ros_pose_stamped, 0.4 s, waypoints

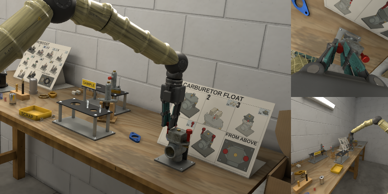R 909 -167 156, 1 0 -100, 44 -90 0, 18. Base. Camera 112 -1135 595, 55 79 -27, 83 -55 9
pose: {position: {x: 0.9091, y: -0.1671, z: 0.1564}, orientation: {x: -0.974, y: -0.224, z: -0.004, w: 0.000}}
gripper: {position: 0.0181}
base: {forward: 0.0000, left: 0.0000, turn_left: 0.000}

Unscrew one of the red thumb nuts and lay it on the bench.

pose: {position: {x: 0.9084, y: -0.1670, z: 0.1571}, orientation: {x: -0.936, y: -0.353, z: -0.003, w: -0.001}}
gripper: {position: 0.0091}
